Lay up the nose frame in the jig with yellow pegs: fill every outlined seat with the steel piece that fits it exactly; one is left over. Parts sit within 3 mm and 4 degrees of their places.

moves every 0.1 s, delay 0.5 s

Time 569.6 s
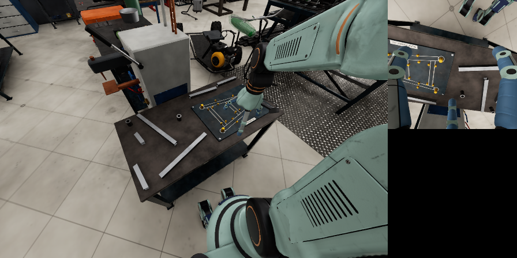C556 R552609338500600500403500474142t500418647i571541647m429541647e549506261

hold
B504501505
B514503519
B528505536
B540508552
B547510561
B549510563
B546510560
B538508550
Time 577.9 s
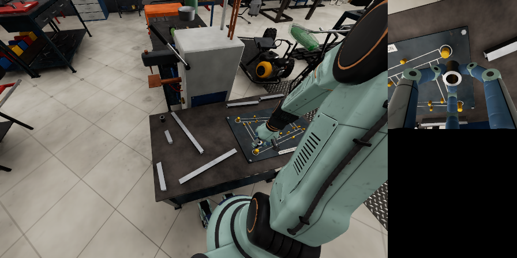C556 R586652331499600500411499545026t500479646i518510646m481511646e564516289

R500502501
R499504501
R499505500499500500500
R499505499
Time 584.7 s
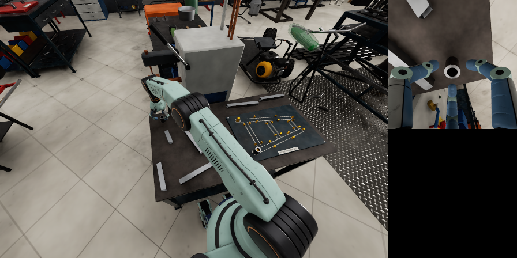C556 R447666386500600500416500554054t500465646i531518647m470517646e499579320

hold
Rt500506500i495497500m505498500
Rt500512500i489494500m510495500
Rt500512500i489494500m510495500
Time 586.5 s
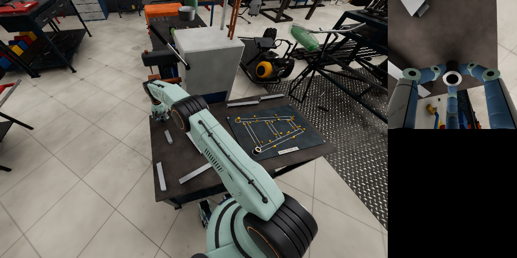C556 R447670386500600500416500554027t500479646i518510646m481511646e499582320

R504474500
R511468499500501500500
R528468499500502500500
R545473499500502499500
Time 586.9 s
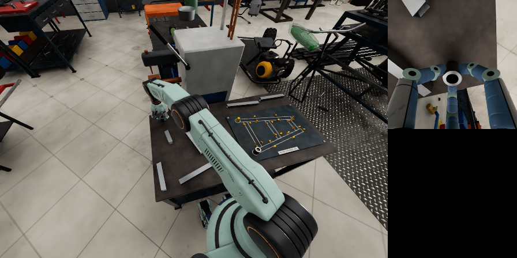C556 R447670386500600500416500554027t500479646i518510646m481511645e499582320

R558482499500503499500
R564491498500503500500
R566496499499503500500
R567498499499503499500i485493492
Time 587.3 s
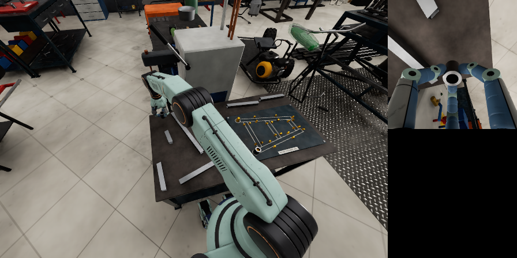C556 R451658386500600500416500555027t500479646i518510646m481511645e501573319

R568499499500503499500
R566499499500503500500
R567499499499503500500
R567500499499503499500
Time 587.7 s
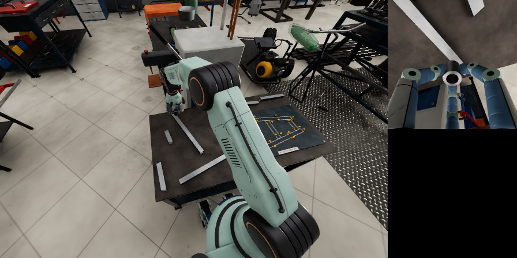C556 R476652386499600501419499558027t500479646i518510646m481511645e514553317

R566500498500504499500
R566499499500504499500
R566499499500503499500
R567500499500503499500
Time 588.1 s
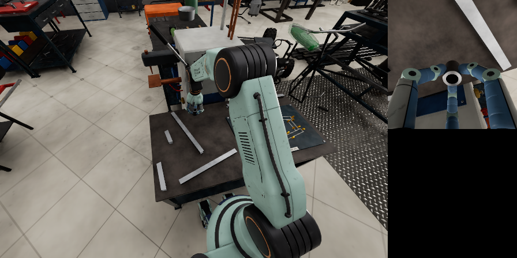C556 R502651386499600501421499562026t500479646i518510645m481511646e528542316

R566500499500503499500
R566501499500503500500
R559505499500503500500
R549509499499503499500
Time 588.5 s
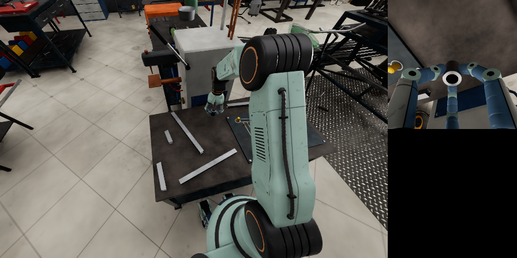C556 R531651385500600500425499566026t500479646i518510645m481511646e541537316

R531512499
R515514500
R505509500
R501503500
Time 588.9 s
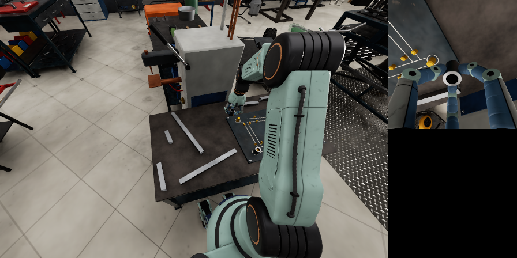C556 R564652385499600501428499569026t500479646i518510645m481511646e554536316

hold
hold
hold
R499501501
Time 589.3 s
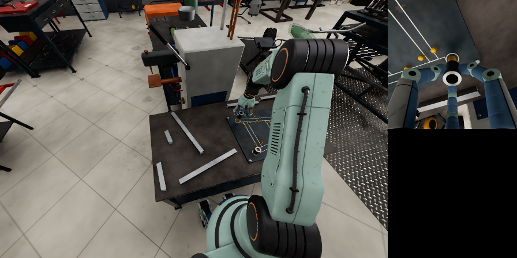C556 R575657385500600500429500571026t500479646i518510645m481511646e561540318

R499504501
R499505501499500499500
R500505500
R500505500
R500505500
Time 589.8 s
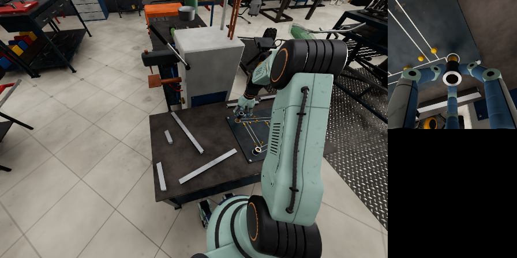C556 R575658385500600500429500571026t500479646i518510645m481511646e562541319

R499505500
R500506500
R500506500
R500505500
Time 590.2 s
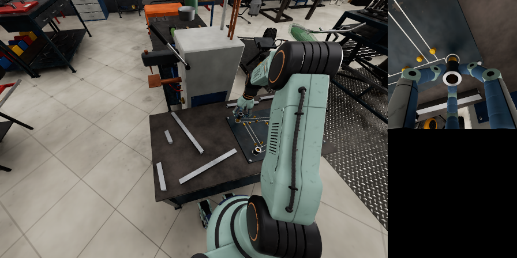C556 R575659385501600499429502571026t500479646i518510645m481511646e561542320

R500505500
R500505500
R500505500
R500505500
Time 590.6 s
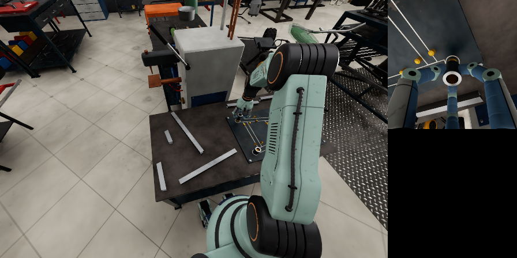C556 R575662385501600499429502571026t500479646i518510645m481511646e561543321

R500506500
R500506500
R500504501
hold
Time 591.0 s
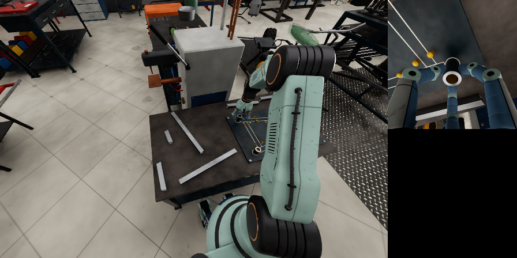C556 R575665385501600499429502571026t500479646i518510645m481511645e562545322

R500501500
Rt500511495i485493493m513493494
hold
Rt500506497i492496496m508496497
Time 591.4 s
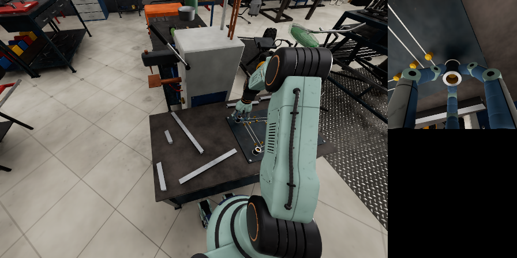C556 R575667385501600499429502571026t500479646i518510645m481511645e562546323

Rt500501500i499500500m501500500
Rt500498500i502501500m498501500
R500500500t500496500i503502500m497502500
R500498500t500490500i508505500m492504500
R500495500t500490501i509505501m492505501
R499490500i506504501m494503501
R498482500500501500500i503502501
R490477497500505500500
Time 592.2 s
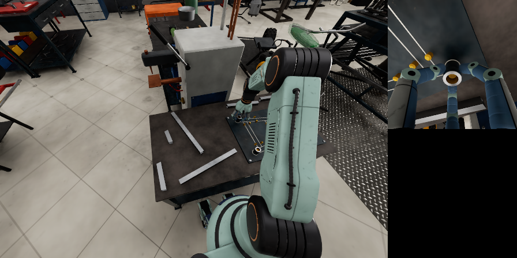C556 R575667385501600499429502571030t500477646i520511646m479512646e562546323

R475476492500513500500
R459481488500520500500
R448488485501525500500
R442494484501528501500
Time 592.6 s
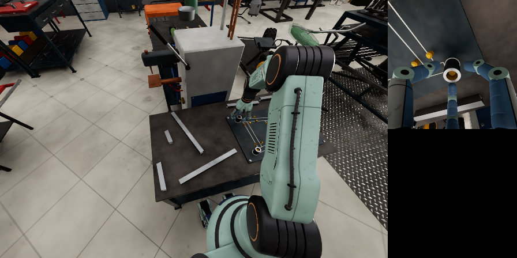C556 R575665385501600499429501571048t500468647i527516646m472516646e562545322

R441498484500529501500
R441500484500530501500
R440500483500530501500
R441500482500530501500
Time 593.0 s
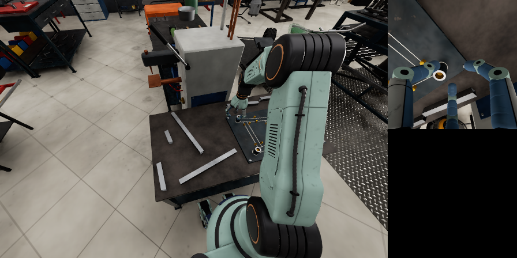C556 R565656382501600499443501582049t500467647i528516647m472516647e556537316

R440500483501530501500
R441500484501530501500
R442501484500529501500
R440501483499530501500
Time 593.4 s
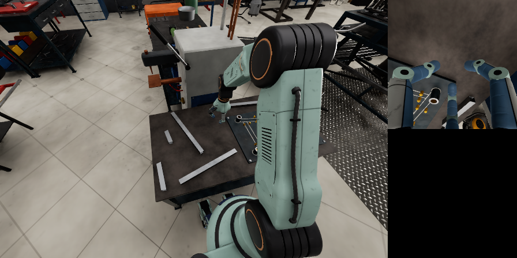C556 R536654374501600500489500599049t500467647i528516647m472516647e545532311

R440500483500530501500
R441500483500530501500
R441501483500530501500
R443504484500528501500
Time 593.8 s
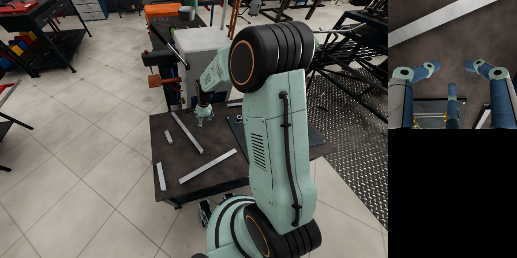C556 R510654366501600501533499594049t500467647i528516647m472516647e533531307

R450506486500525501500
R463510490500519501500
R481514495500510501500
R493513498
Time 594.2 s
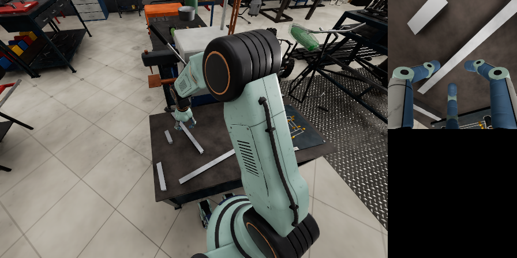C556 R484654359501600500571499571049t500467647i528516647m472516647e521533305

hold
hold
R501500500
hold
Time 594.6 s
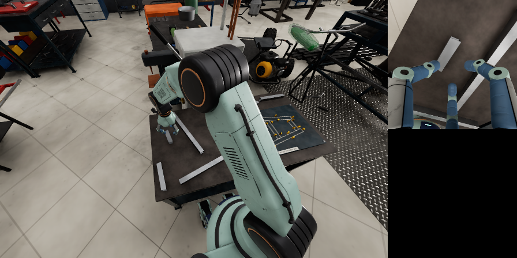C556 R465658353501600500590499544049t500467647i528516647m472516647e511538304

hold
Rt500492500i495497500m505498500
Rt500491500i497498501m504498501
Rt500491500i497498501
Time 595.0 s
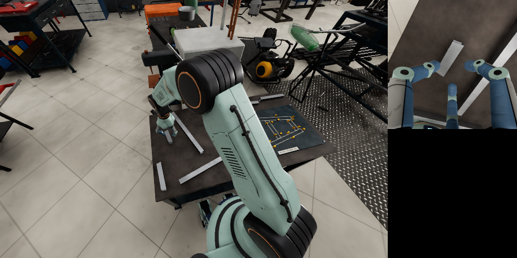C556 R464660353500600500590500543049t500467647i528516647m472516647e509540305

Ri496498501m504498501
Rt500498500
Ri496498501m504498501
Ri496498501m504498501
Ri496498501
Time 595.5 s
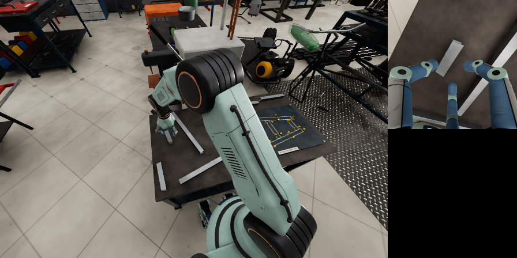C556 R464660353500600500590500543049t500461647i525515647m474515647e509540305

Ri495497500m505497500
Ri494496499m505497499
Ri494496498m506497499
Ri494496498m506496498
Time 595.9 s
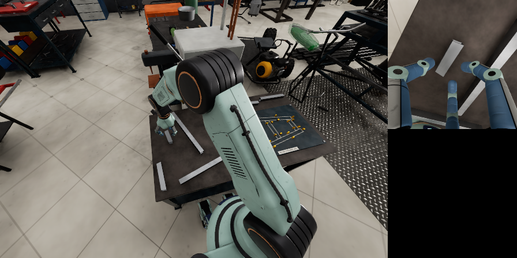C556 R464660353500600500590500543047t500457647i522513648m478513648e509540305

R500502500m506497499
R501510501500501500500i497498499
R502519503
R502524502
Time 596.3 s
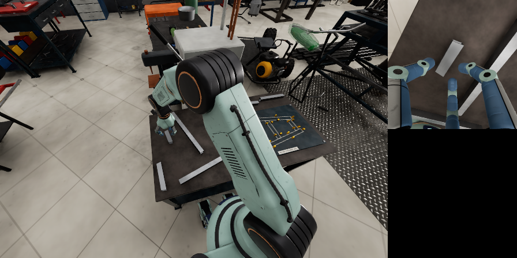C556 R464660353500600500590500544039t500457647i517510649m483510649e509540305

R501524501
R500518500
R500512500
hold
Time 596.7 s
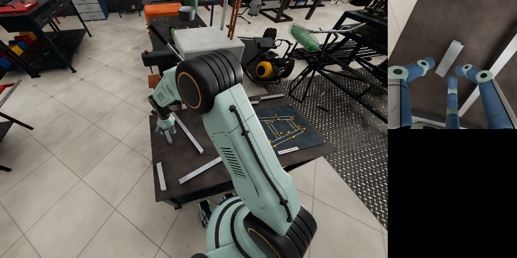C556 R464662353500600500590500543030t500457647i511506647m489507647e508541305

hold
hold
hold
Rt500507501i496498500m503498500
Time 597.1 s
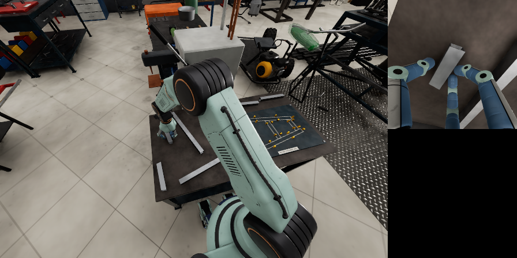C556 R465672353500600500590500543029t500457647i511506647m490506647e506547308

hold
Rt500508501
Rt500509500
Rt500509499m501499499
Rt500511498
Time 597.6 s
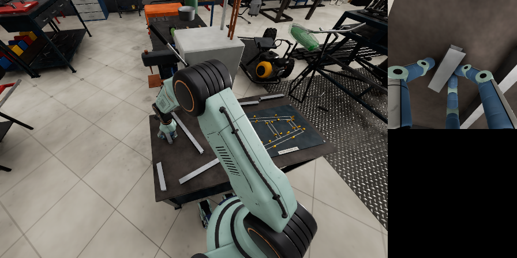C556 R465673354500600500590500543029t500457647i511506647m490506647e506548309

Rt500512497i499498499m501498498
Rt500513496i499497498m501496498
Rt500514495i498494497m502494497
Ri498492497m503491497
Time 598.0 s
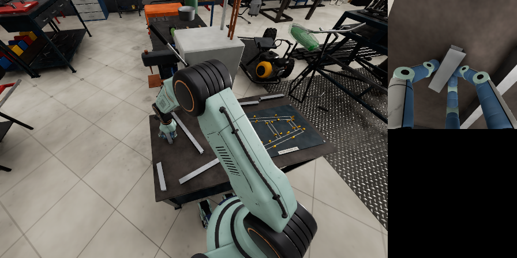C556 R465673354500600500590500543018t500466648i507505647m493505647e506548309

R500500500i497491497m504490497
hold
hold
R500498500
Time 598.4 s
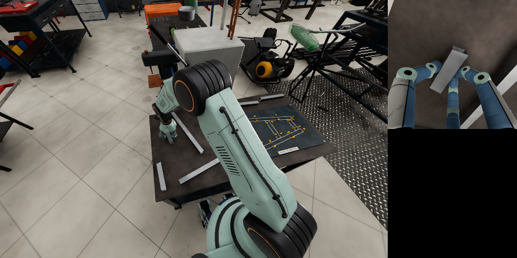C556 R465673354500600500590500543018t500470648i507507647m492507647e506548309

R500496500
R500491500
R501485500
R504475501500498500500
R512468501500495500500
R529469503500488500500
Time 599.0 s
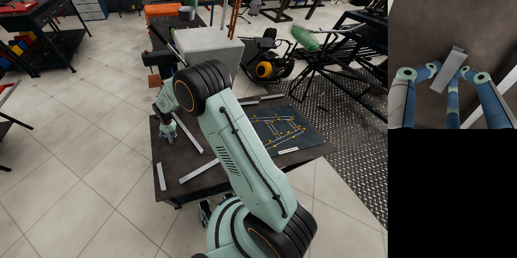C556 R465673354500600500590500543017t500470648i507506647m493506647e506548309

R545475505500481499500
R557485506499476499500
R563493507499473500500
R566497507500471500500
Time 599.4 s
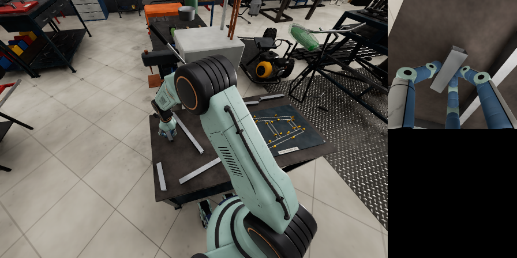C556 R466666354500600500590500544017t500470648i507506647m493506647e508543307

R566499507500471499500
R566500507499472499500
R566500507499472499500
R566500507500472499500
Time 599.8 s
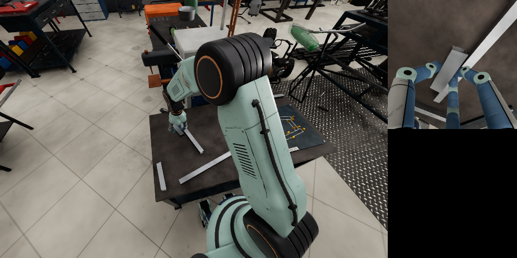C556 R483656356500600501576500565017t500470648i507506647m493506647e519533304

R566499508500471499500
R566499508500471499500
R566500508500471499500
R566500507500471499500
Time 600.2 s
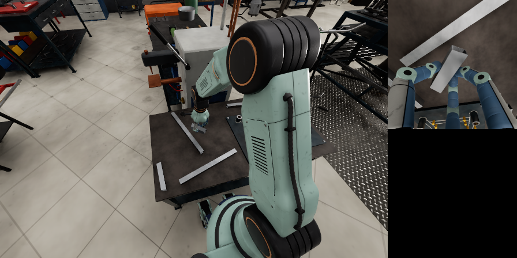C556 R512655359499600500541500591017t500470648i507506647m493506647e533528304

R566500507500471499500
R566500508500472499500
R567500508500472499500
R567500508500471499500
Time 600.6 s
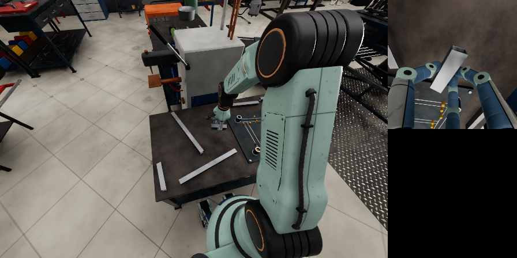C556 R537655362499600500505500600017t500470648i507506647m493506647e546527305

R566500508500471499500
R567500508500471499500
R567500508500472499500
R566500508500472499500
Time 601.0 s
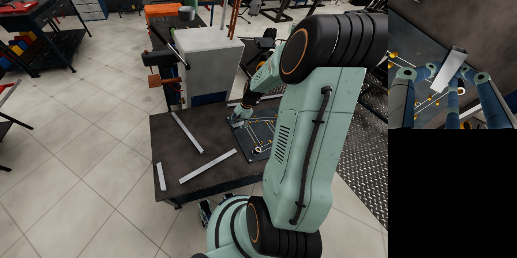C556 R570655366499600500458499591017t500470648i507506647m493506647e558528307

R567500508500471499500
R567500508500471499500
R567500508500471499500
R565502507500472499500
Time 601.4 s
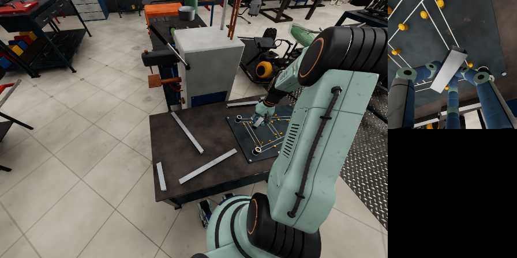C556 R599655369499600500424499565017t500470648i507506647m493506647e572534310

R564504507501473499500
R559508507501475499500
R548513506500479499500
R529517504500487499500
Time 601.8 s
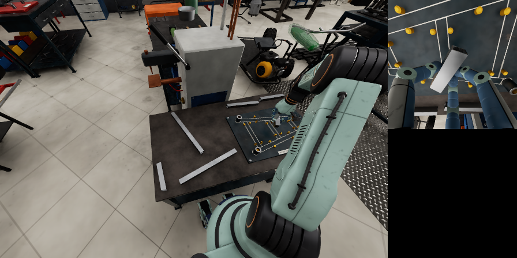C556 R628655373499600500404499527017t500470648i507506647m493506647e587544313

R512517503501494499500
R503510501
hold
R500500500
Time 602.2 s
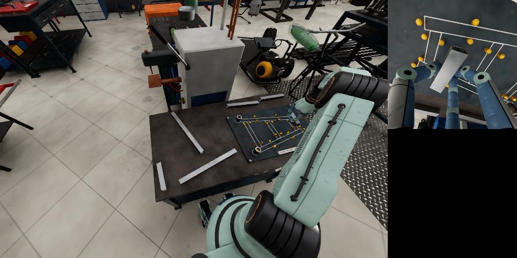C556 R655656376499600500401499487017t500470648i507506647m493506647e603560315

hold
hold
R500502501500500501500
R501504501500500503500
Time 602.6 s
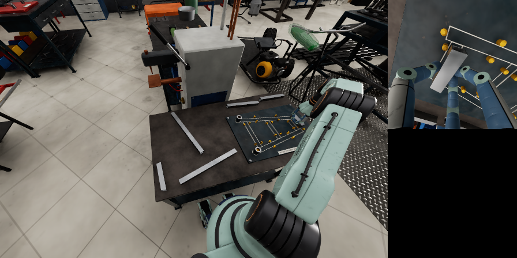C556 R663662377500600500403500474017t500470648i507506647m493506647e608571316

R501506501500501504500
R501505501
R500506500
R499505500
R499505500
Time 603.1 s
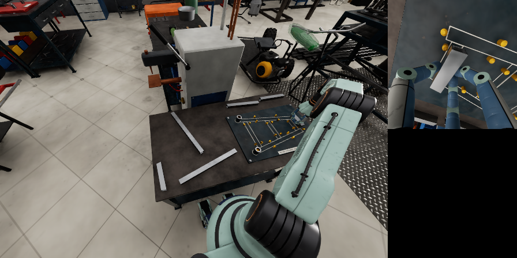C556 R663663377500600500403500475017t500470648i507506647m493506647e608571316

R500505500
R500506500
R500506500
R500505500
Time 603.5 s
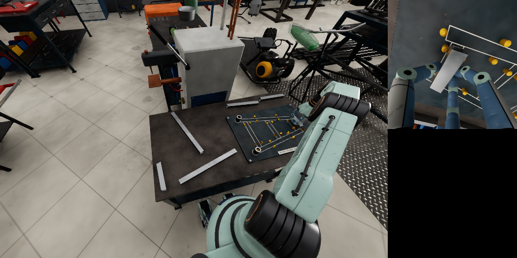C556 R663666377496600500403496475017t500470648i507506647m493506647e610576316

R500505500
hold
R500501500
hold
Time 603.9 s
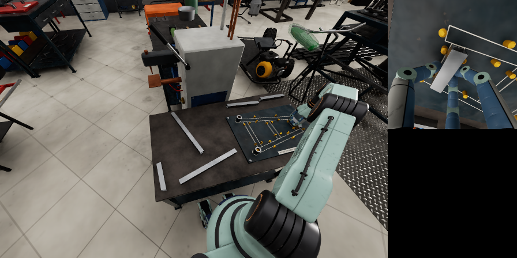C556 R663668377496600500403496475017t500470648i507506647m493506647e610577316

hold
Rt500492500i503502500m497502500
Rt500493499i504502500
Rm496502500
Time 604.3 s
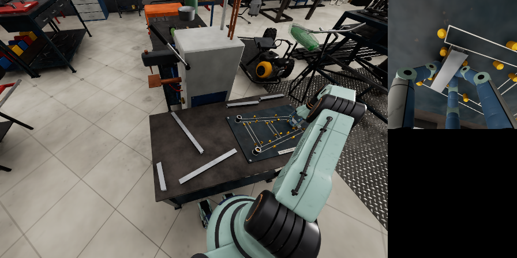C556 R663670377496600500403496475017t500470647i507506647m493506647e610578317

Rt500492499m496502500
Rt500492500i499500500m499500500
Rt500495500i499499500m501499500
Rm501498500
Rt500501501i500498500
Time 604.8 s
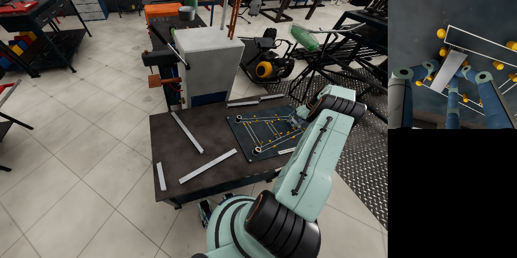C556 R663670377496600500403497475024t500464647i510507647m491507647e610578317

hold
Rt500501500m501498499
Ri499498500m501497499
Ri498498499m502496499
hold
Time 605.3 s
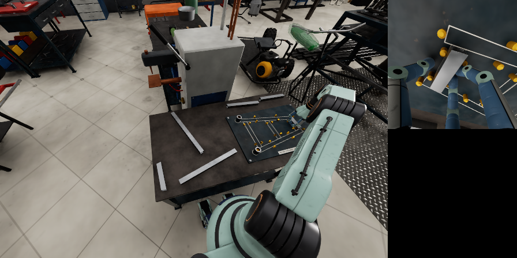C556 R663670377496600500403496475030t500457647i510508647m490508647e610578317

Ri498498498m502496498
R500499500i499499499m501498499
R500495500i501500501m500501500
R499488500t500498500i503502501m498502500
R498479500t500495500i505503501m495503500
R489473498t500489500i514508500m485508500
R474470495t500493500i522512499m478512500
R457475492499499500500t500499500
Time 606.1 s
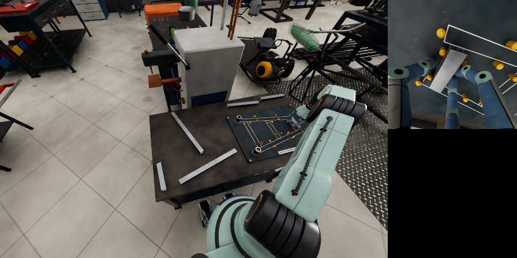C556 R663670377496600500403496475027t500458647i509506646m490506647e610578317

R444484489t500506500
R437492487500499500500t500509500
R435497485500499500500t500510500i501501500
R435499483
